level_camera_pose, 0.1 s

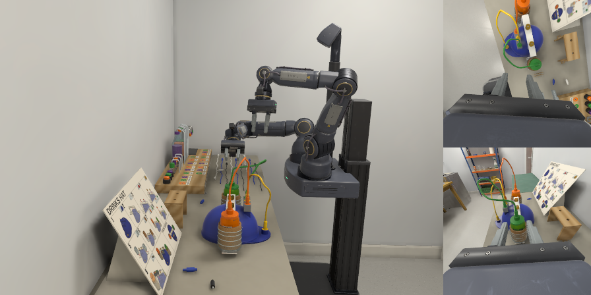R 54 413 1650, -5 31 -95, -100 0 5, 40. L 158 260 1516, -9 96 -26, -93 1 36, 40. Base. Camera 648, 0 22 98, 100 -2 0
R514603663495531405400500505040 L540565629491596474407501536040 B500500500

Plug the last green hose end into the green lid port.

L540564629491596474407501536040
